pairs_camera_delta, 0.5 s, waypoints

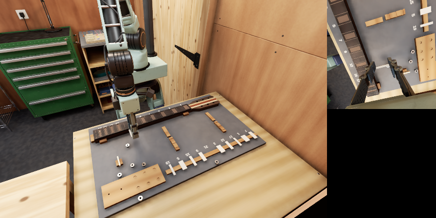R -123 82 649, 1 77 64, 41 58 -71, 44. Base. Camera 561, -1 -77 -64

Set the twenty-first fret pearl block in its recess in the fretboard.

position x=-114 y=-9 z=+22 rotation rx=+0.1 ry=-0.2 rz=+0.3 grip=-4 | base forward=+0 left=+0 turn_left=+0.0
